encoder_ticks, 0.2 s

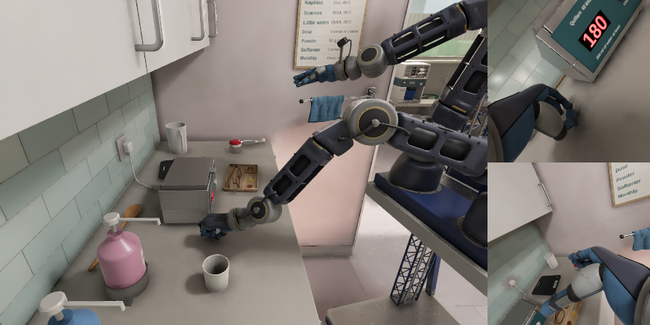R joints 39 -22 5 143 44 -15 44, 525 -363 415, 93 -10 -36, -14 -99 -8, 81, tips 13 -10 103, 18 89 104, 3 90 105, -11 90 102. L joints -27 66 -14 78 -29 -25 35, 874 -137 10, 31 -16 -94, -83 44 -35, 0, tips 15 -36 88, 15 -53 90, 5 -36 59, -8 -34 53. Torso joints 626. Camera 912 493 562, -20 -88 -44, -98 22 0
2491,1792,2102,3679,2545,1882,2546,81,13,-10,103,18,89,104,3,90,105,-11,90,102,1737,2801,1890,2934,1712,1761,2443,0,15,-36,88,15,-53,90,5,-36,59,-8,-34,53,626

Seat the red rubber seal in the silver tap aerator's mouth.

2492,1792,2103,3679,2546,1883,2545,81,13,-10,103,18,89,104,3,90,105,-11,90,102,1737,2805,1891,2931,1711,1765,2443,0,16,-39,87,16,-49,89,5,-36,57,-8,-34,51,626
